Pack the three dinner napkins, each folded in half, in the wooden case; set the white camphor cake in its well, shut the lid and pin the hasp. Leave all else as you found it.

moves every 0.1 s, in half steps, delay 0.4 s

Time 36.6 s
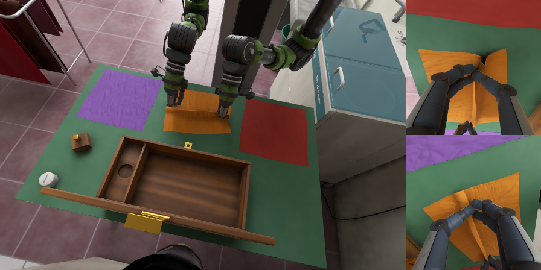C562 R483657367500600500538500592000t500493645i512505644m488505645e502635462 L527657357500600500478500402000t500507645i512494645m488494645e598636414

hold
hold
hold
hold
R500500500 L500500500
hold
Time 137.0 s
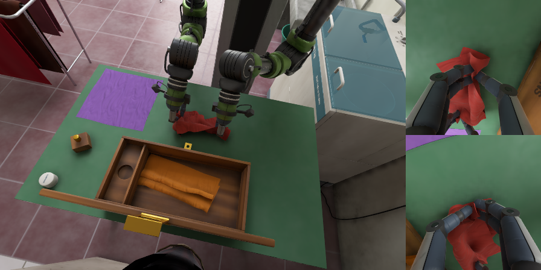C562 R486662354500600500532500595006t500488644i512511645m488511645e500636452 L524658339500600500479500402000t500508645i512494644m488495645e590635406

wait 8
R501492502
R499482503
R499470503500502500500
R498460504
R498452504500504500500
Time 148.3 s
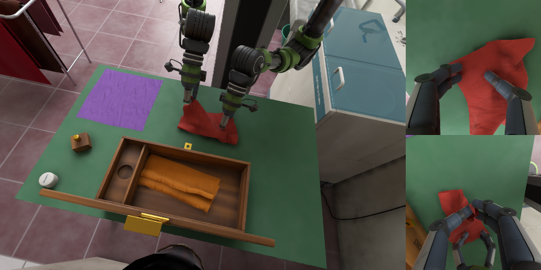C562 R497647363500600499526501597000t500492645i512506645m488506645e498636454 L531663352500600500459500409038t500528645i512473646m488473647e603637416

Lt500493498i500507499m500509498
Lt500495499i500506499m500507498
Lt500496500m500505499
Lt500496500i500504500m500504500
Lt500499501m500502501
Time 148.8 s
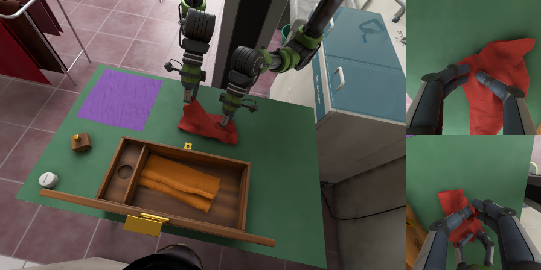C562 R497647363500600499526501597000t500492645i512506645m488506645e498636454 L531664352500600501459501409009t500512641i512486644m488485644e603637416

Li500501501
L501494502t500504502i500497501m500497501
L501482502t500515504i500486503m500486503
L500476500498500501500t500528504i500473503m500474503
L499478498494500501500t500529503i500472502m500472502
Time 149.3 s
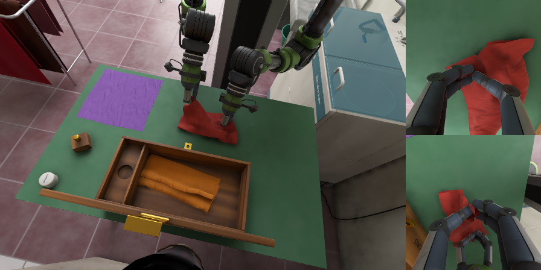C562 R497647363500600499526501597000t500492645i512506645m488506645e498636454 L531664352500600501459500409000t500506641i512493643m488492643e603637416

L499486498490500503500
L499490498489500504500
L498492497489500504500
L498494497489500504500
L498494497489500504500t500501500
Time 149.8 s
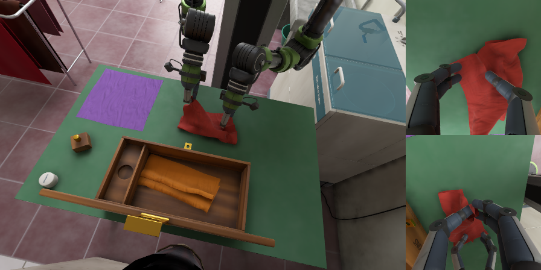C562 R497647363500600499526501597000t500492645i512506645m488506645e498636454 L531661352499600499459499409049t500534645i512467647m488467647e602637416

L499494498488500507500
L499494498487500505500
L499496498489500504500
L497502499490500503500
L499512498
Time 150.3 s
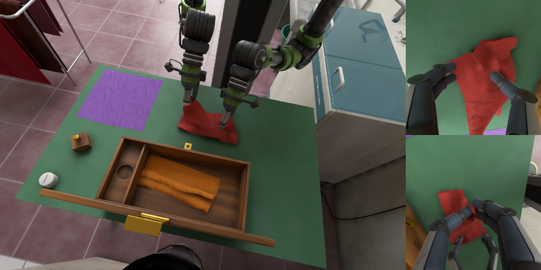C562 R497647363500600499526501597000t500492645i512506645m488506645e498636454 L530659350496599490460489409061t500540645i512461646m488461646e605637418

L500518500
L501520502
R500502504 L502514508
R501506509502500499500 L505508516
R498512513 L507504524
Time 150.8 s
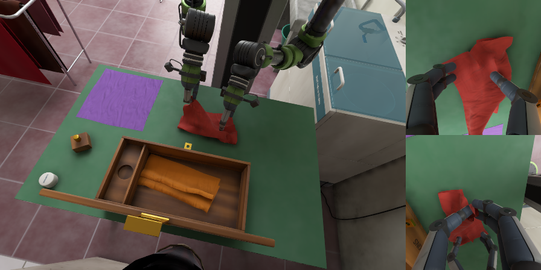C562 R497647363500600499526501597000t500492645i512506645m488506645e498636454 L529660350493598484460483410061t500540645i512461646m488461646e607637420

R498514515504500500500 L510504529
R498514515 L510504532i500496501m500496501
R499514517504500500500 L511502533m500495501
R499514517 L511502533i500494501m500494501
R499514517503500498500 L511504533
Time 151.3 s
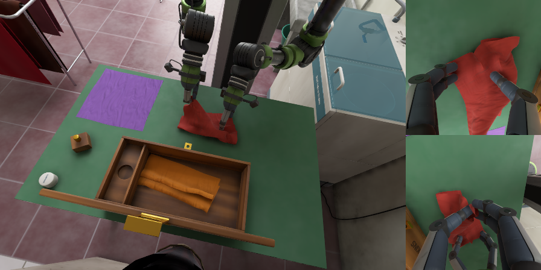C562 R497649365500600501526499596000t500492645i512506645m488506645e498636456 L530662352493598484460482410058t500540645i512464646m488464646e610637421

R498514515 L510504532i500493501m500493501
R498512515504500500500 L511504531i500493501m500493501
R498510513 L509504527i500492501m500492501
Lm500491501
Li500491500
